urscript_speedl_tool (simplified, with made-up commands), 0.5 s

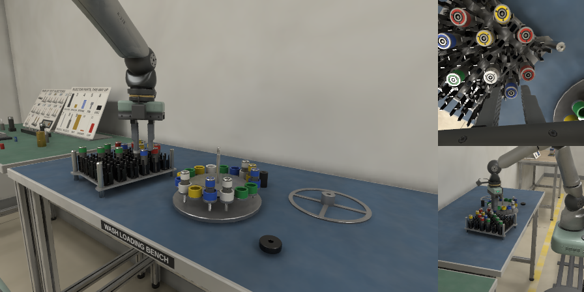R -203 136 612, 0 100 0, 100 0 9, 27. Camera 243, 1 21 98, 100 -3 0

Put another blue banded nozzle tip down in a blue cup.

speedl(in_tool([0.001, 0.000, 0.029, 0.00, 0.00, 0.00]), a=5)
rq_move(193)
